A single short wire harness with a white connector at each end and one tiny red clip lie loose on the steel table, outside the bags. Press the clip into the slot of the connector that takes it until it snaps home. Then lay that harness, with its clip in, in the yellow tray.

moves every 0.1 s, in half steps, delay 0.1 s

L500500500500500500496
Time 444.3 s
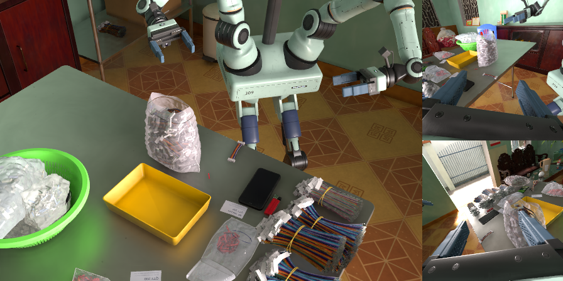C541 R476682560546524415412508454094e504624635 L600699543402519491497525597094e645649611

L486508498505496494500
L466520497513492488489
L430538493526484475500
L397558492539474463481
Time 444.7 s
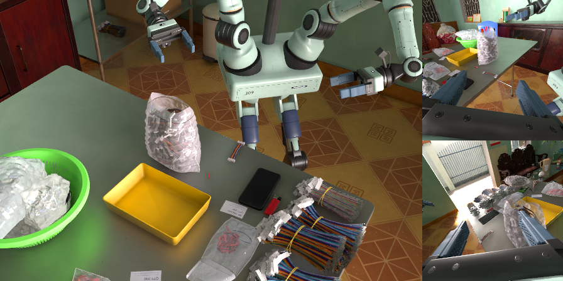C541 R476682560546524415412508454094e504624635 L597701542403523490495522597094e644648611

L373572490549462455500
L361578491550454453480
L360580489547446453500
L360580489543442455493
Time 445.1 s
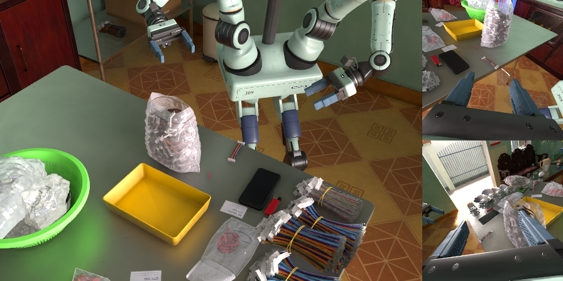C541 R476682560546524415412508454094e504624635 L574714541417552480474497597067e633640613

L366576489538440458500
L371572489532438462500
L378568489524440465493
L383566488519440469500
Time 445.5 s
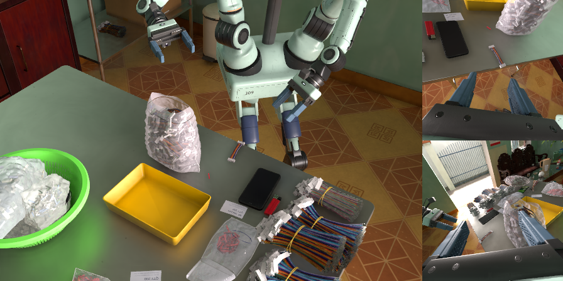C541 R476682560546524415412508454094e504624635 L555725539437572470446488583053e622638611

L387566489513440472493
L390572488511440475500
L394582489506438474500
L411580491502444478500
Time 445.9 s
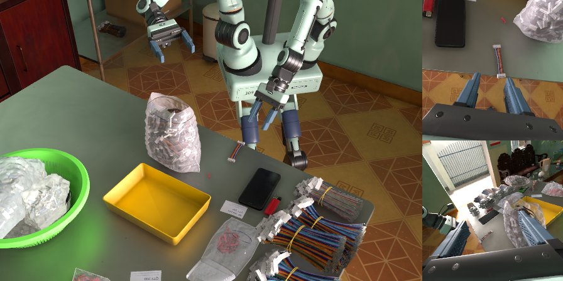C541 R476682560546524415412508454094e504624635 L537736538461583460421492560046e591638611

L435572493499456483500
L465550494496472492500
L485528496497486495497
L497512497
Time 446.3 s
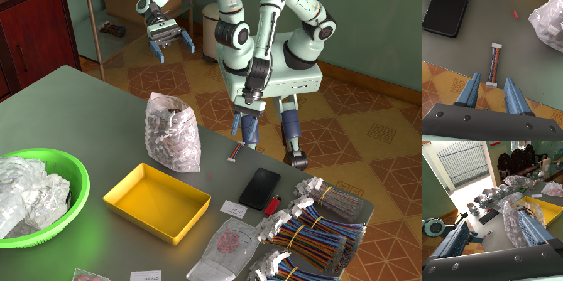C541 R475682560546524415412508454094e504624635 L526747537479586453408499540046e559649619

hold
L499502502
hold
hold
hold
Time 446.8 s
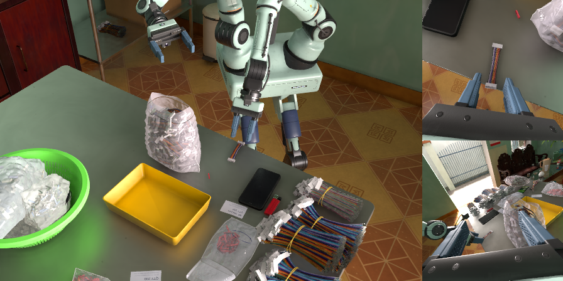C541 R476682560546524415412508454094e504624635 L526748537480586452408500539043e556651620

L500506500500500500495
L500512500500500500491
L500520497
L500524497
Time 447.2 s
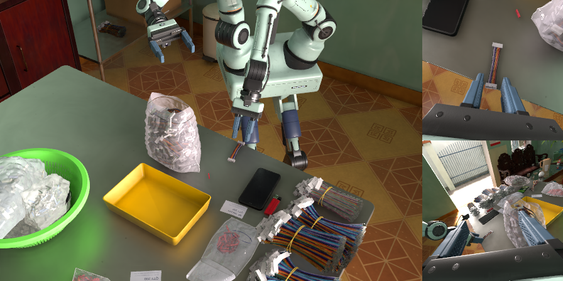C541 R476682560546524415412508454094e504624635 L526750537480586452408500539034e556651619

L500522497
L500516500
L500510500
hold
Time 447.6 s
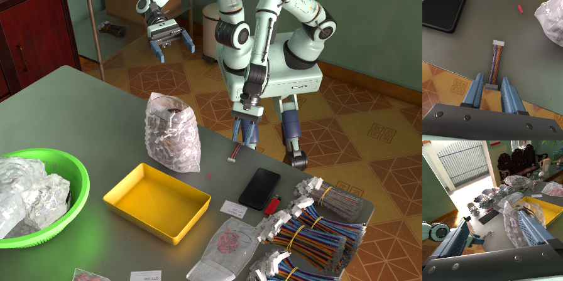C541 R476682560546524415412508454094e504624635 L526753536480586452408500539034e556653617

hold
L500500500
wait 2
L500500500500500500480
hold
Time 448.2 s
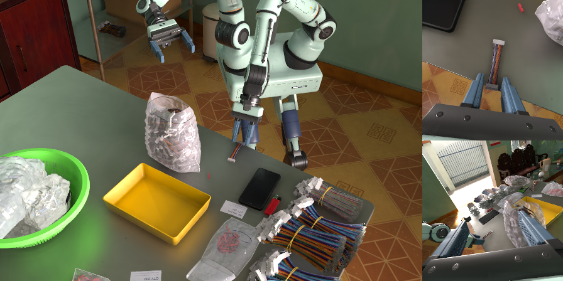C541 R476682560546524415412508454094e504624635 L526753536480586452408500539034e556653617

hold
hold
L500498497502502501500
L499492489502508501500
L499490473500516500500
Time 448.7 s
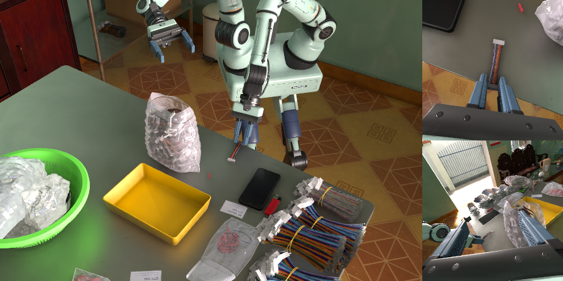C541 R476682560546524415412508454094e504624635 L526753536480586453408500539023e556653617

L497494453500526500500
L498500449500528500500
L498506459500524500500
L499506476
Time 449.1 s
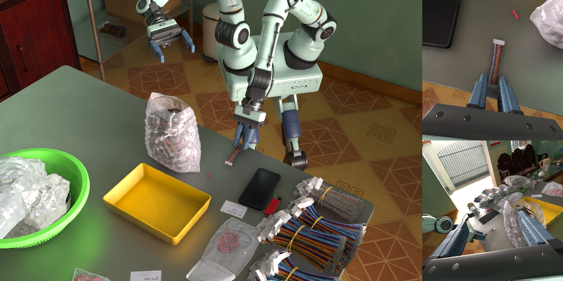C541 R476682560546524415412508454094e504624635 L526752529474586456415500552023e563654608

hold
L500502497
hold
L500502500
hold
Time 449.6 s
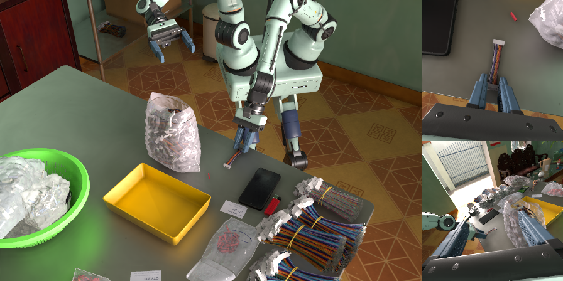C541 R476682560546524415412508454094e504624635 L526753528472586457416500554023e564655607

L500500500500500500513
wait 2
L500500500
R503500497 L500498500
R514504480501496508500 L506482502
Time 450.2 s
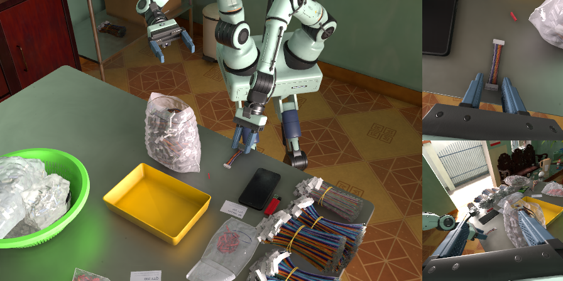C541 R476682560546524415412508454094e504624635 L526753528472586457416500554036e564655607

R530508458503492518493 L517462504500498500503
R553516424506486534500 L551438511499496502500
R571520397510482545488 L584422521499494502500
R583526379510476553500 L617422528499492502500
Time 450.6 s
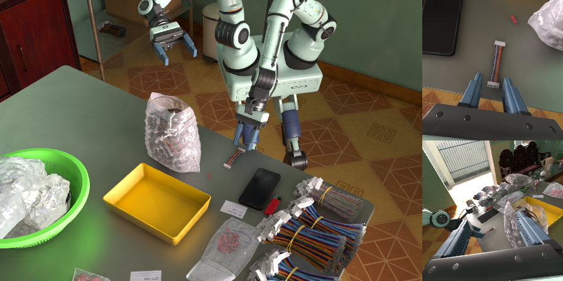C541 R479683555547529417413501451087e505624635 L528748528473586456416500554039e566652609

R588530373512472557495 L634430534499490502505
R588538373514468558500 L642442536497490500500
R585542373514466558494 L647448537496488502500
R583550374517464561500 L649454537496488502500
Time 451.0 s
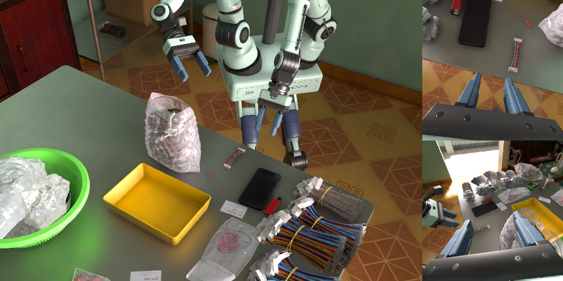C541 R493688535548549427424481438076e504625632 L548736533474585454413500549044e581638615

R580558377518462562494 L649460537497488500505
R572566386519462561500 L644466534497490500500
R559574395521464559495 L634470534499490502500
R545590410524466562500 L619476529499490502500
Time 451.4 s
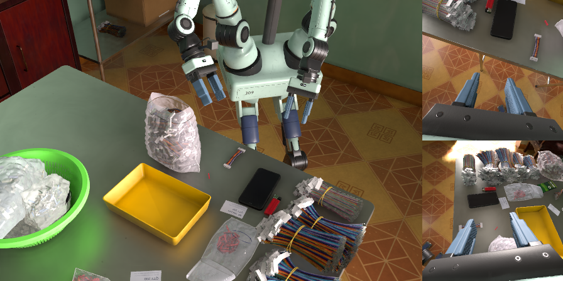C541 R506697515542571444449467421064e497629617 L572729538476583450410500544049e599630622

R529612422530468567495 L597482524499492502500
R512636439537468568500 L567488517
R495652456541466566497 L536494510
R478660476545464556500
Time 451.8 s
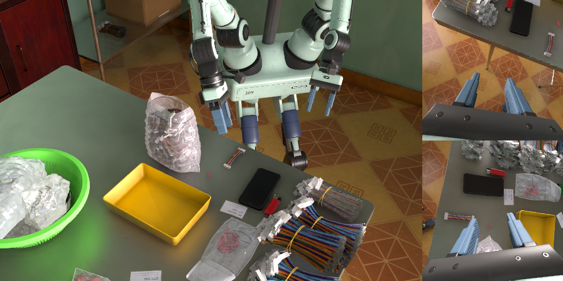C541 R512713502523590463478468408054e493640596 L589725543477582448408500540049e612627629

R465662494546464544500
R460642508542468528500
R462612515534474515500
R473572514522482505500
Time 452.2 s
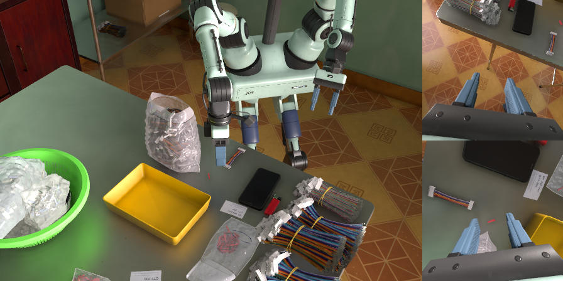C541 R507741500501600493506493400051e498661573 L591725543478583448408500540049e613627629

R484538510
hold
hold
R500500500
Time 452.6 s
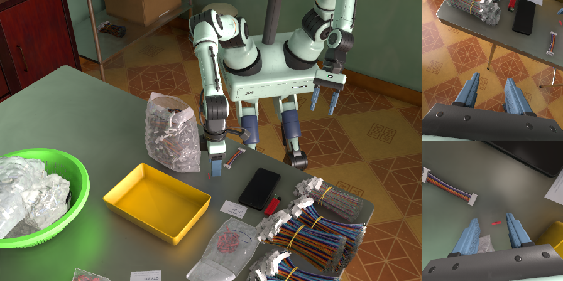C541 R504748501500600500512500401051e497664571 L591725543478583448408500539049e613627629

hold
R498502499500500500489
R495508496
R490518494500498500491
R486530491
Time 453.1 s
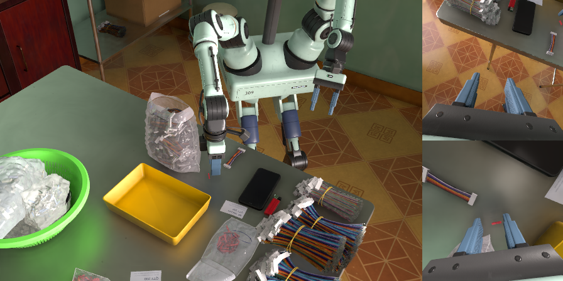C541 R504748501500600500511500401040e497664571 L591725543478583448408500539049e613627629

R486536491
R491530495
R495520496
hold
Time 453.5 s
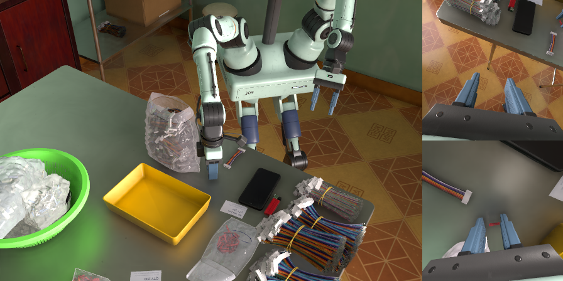C541 R502753500500600500512500401031e497668570 L591725543478583448408500539049e613627629

hold
hold
R500500500500500500483
hold
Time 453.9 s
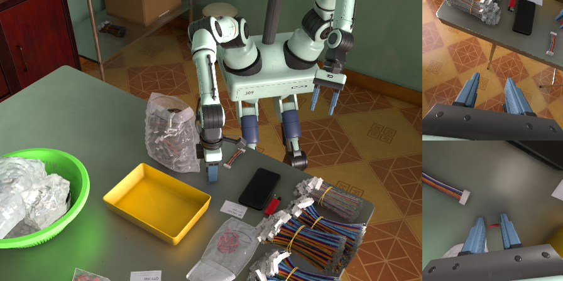C541 R502754500500600500512500401031e497668569 L591725543478583448408500539049e613627629

hold
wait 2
R500496500500498500500
R504490501500496500500
R517476514500484500500
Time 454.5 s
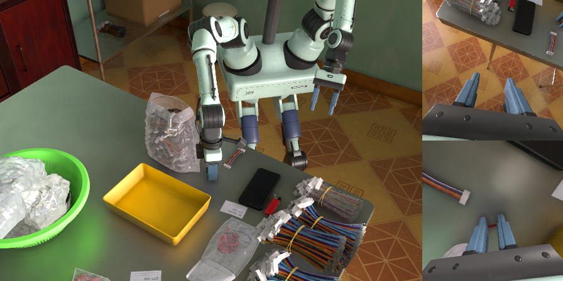C541 R502754500500600500513500401021e497668569 L591725543478583448408500539049e613627629

R536462535500468500500
R554460561500450500500
R564468582500438500500
R571482596502430501500
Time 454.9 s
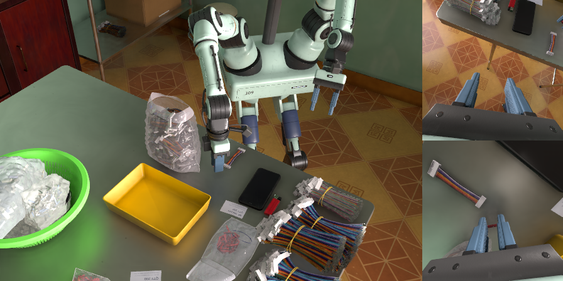C541 R508749505500600500531500405021e497662573 L591725543478583448408500539049e613627629

R577490601503428500500
R577496601501426498500
R577502598501428498500
R564512582500438500500
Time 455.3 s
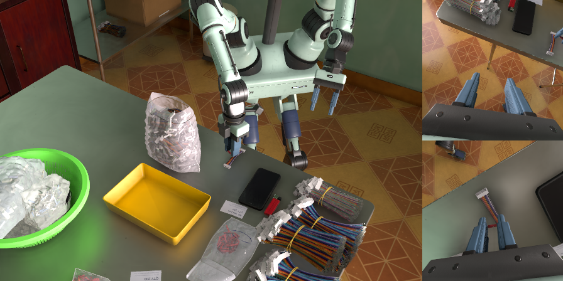C541 R521747523500600500570500428021e497649583 L591725543478583448408500539049e613627629

R548520558500452500500
R527522533500470500500
hold
R505506507
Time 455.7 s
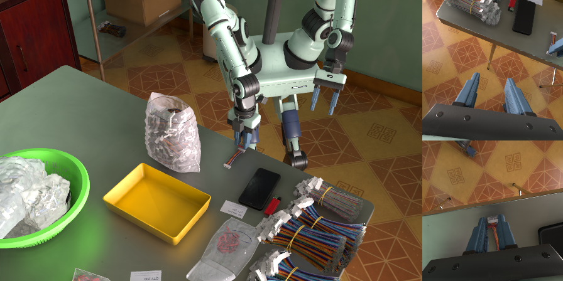C541 R528750531500600500583500445021e498647584 L591725543478583448408500539049e613627629

hold
hold
hold
R500508503
R502514504
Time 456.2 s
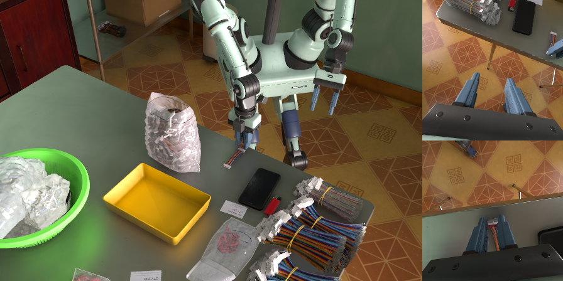C541 R528750531500600500584500446021e498647584 L591725543478583448408500539049e613627629

R502516507
R502512504
R502508501
R503506500
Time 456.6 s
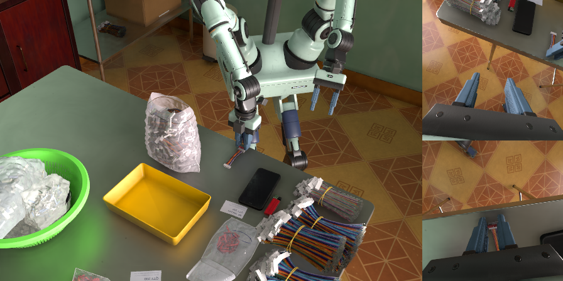C541 R528753532500600500584500445021e499648584 L591725543478583448408500539049e613627629

hold
hold
R503502497
hold
R503502497
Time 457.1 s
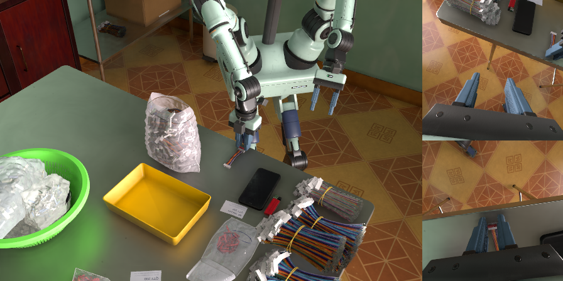C541 R529753532500600500584500445021e499648583 L591725543478583448408500539049e613627629

hold
R498502499
R497502500
R496504499
hold
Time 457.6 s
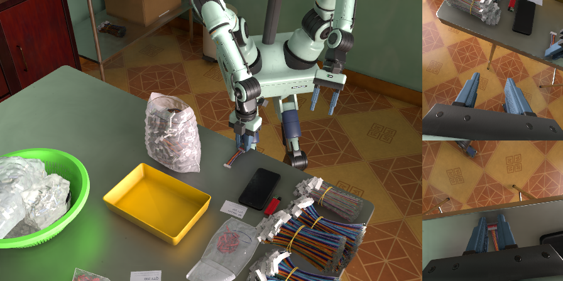C541 R529753532500600500584500445021e499649583 L591725543478583448408500539049e613627629

R497502500
R497502500
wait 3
R500502500502500501510
R500502500502500501507
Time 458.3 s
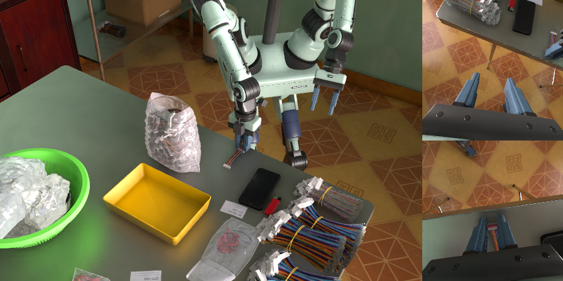C541 R528753532500600500584500445021e499649583 L591725543478583448408500539049e613627629

R500502500
hold
R500496500
R500490500
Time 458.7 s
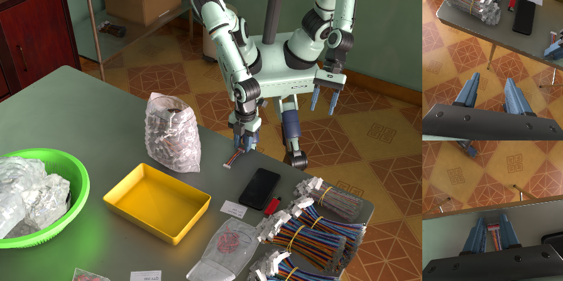C541 R528754532499600500584501445028e499649583 L591725543478583448408500539049e613627629

R500486500
hold
hold
hold
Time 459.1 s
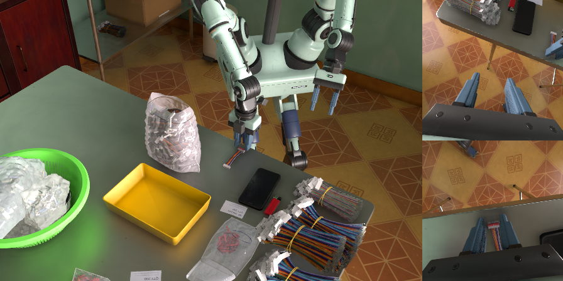C541 R528752532500600500584501446028e499648583 L591725543478583448408500539049e613627629

hold
R500500500500500500482
hold
hold
hold
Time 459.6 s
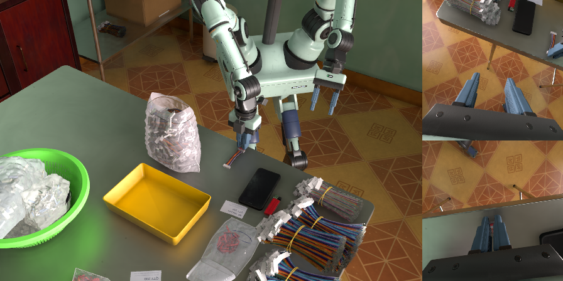C541 R528752532500600500584501446010e499648583 L591725543478583448408500539049e613627629

R500504500
R500508500
R500512500
R500516500
R500516500
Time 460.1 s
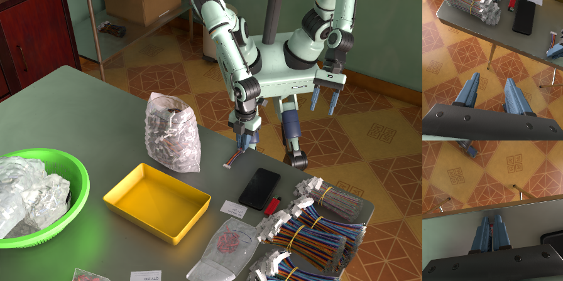C541 R528753532500600500584501445010e499648583 L591725543478583448408500539049e613627629

R500520500
R500522500
hold
R500520500501500498500
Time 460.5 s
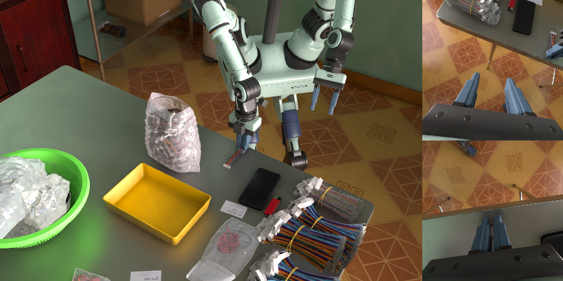C541 R528753532499600500584500445010e499649583 L591725543478582448408500539049e613627629

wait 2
R500502500501498498500
R500488500501490498509
R498478499497468503500 L500500497
R497470497492444506514
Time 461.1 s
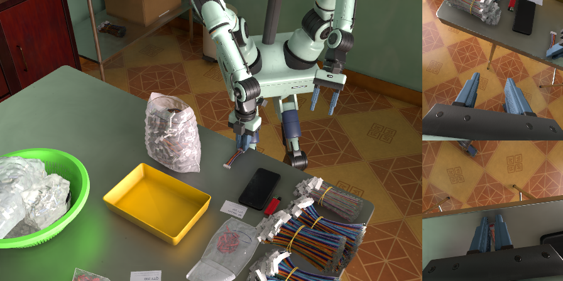C541 R528752531500600500587500450019e499648583 L591725543478583448408500539049e613627629

R497472497487414512500
R497476495485394518509e495484519
R496484492487382525500
R495488491487378531500
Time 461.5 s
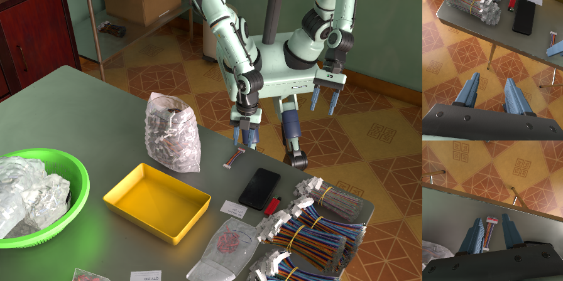C541 R528749531494599492600505492036e498646586 L591725543478583448408500539049e613627629

R495492493490378534500
R498492493493378536500
R495494493496380539500
R496496492498382543500
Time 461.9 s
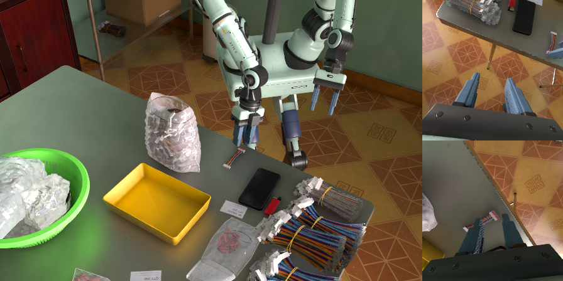C541 R527747530485596478574526562036e499644588 L591725543478583448408500539049e613627629

R497498495501382545500
R497498495504382548500
R497498495509384552500
R497498495512386554500
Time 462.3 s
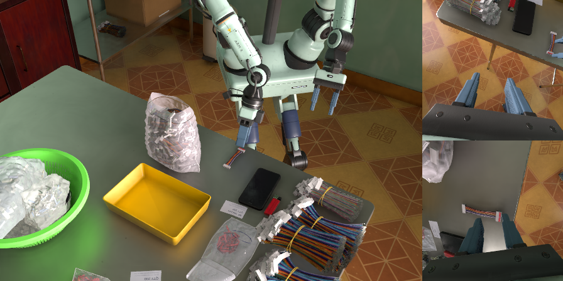C541 R526747529479592468520536591036e500643589 L591725543478583448408500539049e613627629

R497502495513388556500e502506491
R497506495516388558500
R497516495517390561500
R498526496518396559500
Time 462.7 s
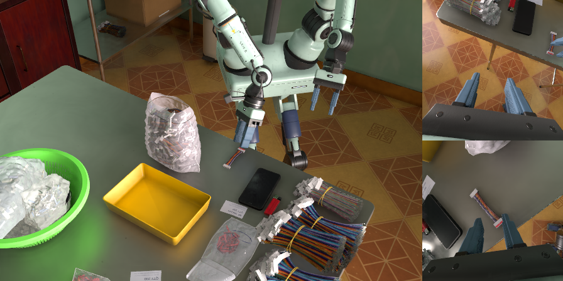C541 R526747528474588460452524584036e500644587 L591725543478583448408500539049e613627629

R500534497513420547500
R498534499508450531500
R500524500504476517500
hold
